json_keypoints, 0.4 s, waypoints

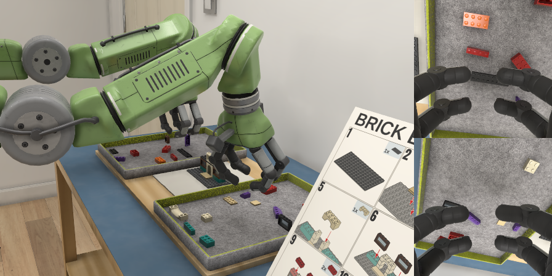R 524 -230 101, 22 11 -97, -43 90 0, 24, tips 18 -20 130, 18 20 130, -18 20 131, -18 -20 131. L 554 156 74, 0 0 -100, -16 99 0, 24, tips 18 20 130, 18 -20 131, -18 -20 131, -18 20 131. Base. Camera 113 -865 425, 43 85 -31, 89 -45 1
{"right": {"points": [496.9, -242.5, 217.1, 533.0, -250.0, 100.8, 514.1, -209.8, 100.8], "thumb": [18.4, -20.4, 130.2], "index": [18.4, 20.0, 130.5], "middle": [-18.4, 19.7, 130.8], "ring": [-18.4, -20.2, 130.5]}, "left": {"points": [553.9, 155.9, 194.4, 550.6, 177.8, 74.4, 557.7, 134.6, 74.4], "thumb": [18.4, 20.2, 130.3], "index": [18.4, -19.6, 130.9], "middle": [-18.4, -19.6, 130.6], "ring": [-18.4, 20.0, 130.6]}, "base": [0.0, 0.0, 0.000]}

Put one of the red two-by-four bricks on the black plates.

{"right": {"points": [496.9, -242.3, 217.1, 533.0, -249.8, 100.8, 514.1, -209.7, 100.8], "index": [18.4, 19.6, 130.4], "middle": [-18.4, 19.0, 130.4], "ring": [-18.4, -19.5, 130.4]}, "left": {"points": [551.3, 213.9, 174.9, 536.6, 229.9, 54.9, 566.3, 197.7, 55.0], "thumb": [18.3, 20.1, 130.3], "index": [18.4, -19.7, 130.8], "middle": [-18.4, -19.7, 130.5], "ring": [-18.4, 19.7, 130.5]}, "base": [0.1, 0.0, 0.000]}
